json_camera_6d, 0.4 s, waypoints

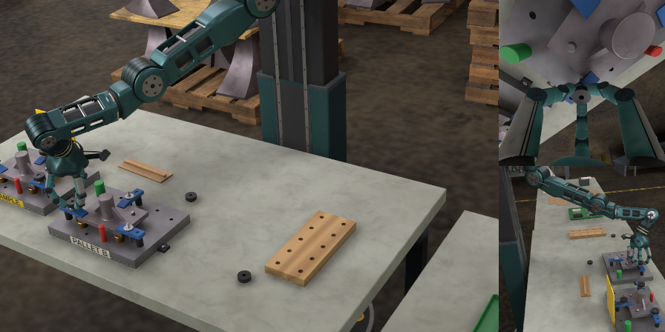R -435 87 1832, 2 86 50, -34 48 -81, 26, tips 0 -21 152, 17 10 151, -20 12 152. Base. Camera 1080, -8 -85 -52
{"arm": {"position": [-0.435, 0.087, 1.832], "rotation": [0.942, 0.152, -0.300, -0.336, 0.482, -0.809], "gripper": 0.026, "thumb": [0.000, -0.021, 0.152], "index": [0.017, 0.010, 0.151], "middle": [-0.020, 0.012, 0.152]}, "base": [0.000, 0.000, 0.000]}

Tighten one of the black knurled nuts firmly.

{"arm": {"position": [-0.437, 0.086, 1.833], "rotation": [0.984, 0.049, -0.173, -0.173, 0.507, -0.845], "gripper": 0.026, "thumb": [0.000, -0.022, 0.153], "index": [0.018, 0.010, 0.152], "middle": [-0.021, 0.012, 0.153]}, "base": [0.000, 0.000, -0.001]}
